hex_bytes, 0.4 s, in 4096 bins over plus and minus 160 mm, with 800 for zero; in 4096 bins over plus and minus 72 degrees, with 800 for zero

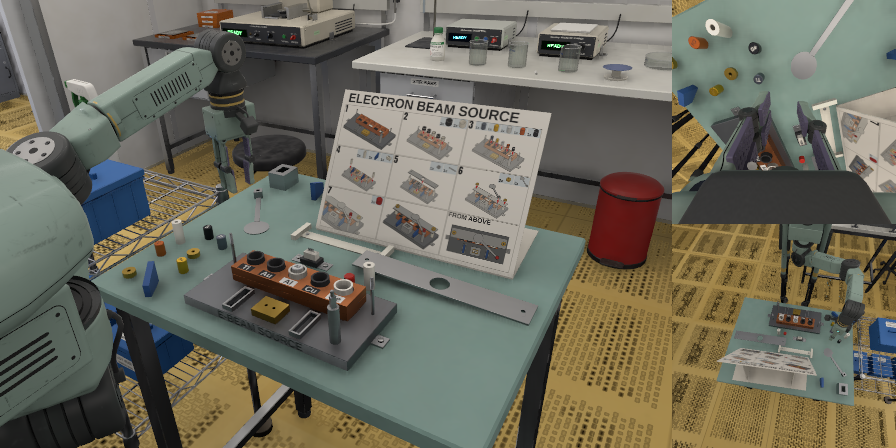R -215 450 1010, 0 100 0, 78 0 62, 34. Base. Camera 595, -2 49 87, 100 5 0

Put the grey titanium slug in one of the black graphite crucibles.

8825DDB068028007ACB70800800800
